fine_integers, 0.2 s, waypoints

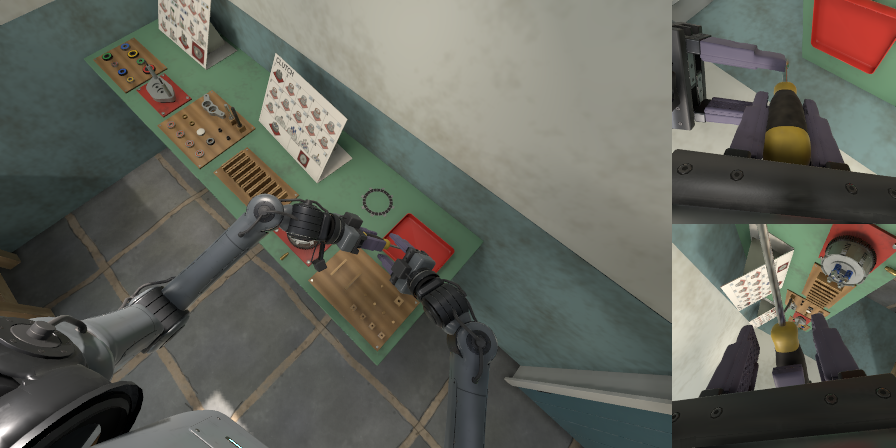R 489 39 1108, 45 71 -54, -79 4 -61, 52. L 480 79 1126, 43 -66 -62, 43 75 -51, 31. Base. Head 31 67. Camera 210 30 1836, 34 20 -92, 52 -86 0
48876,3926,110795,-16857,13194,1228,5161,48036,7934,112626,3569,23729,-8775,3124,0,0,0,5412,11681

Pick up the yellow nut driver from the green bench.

47451,1743,112445,-16842,13174,1218,5161,47765,9531,113274,2334,23979,-8671,0,5,6,0,5389,11683
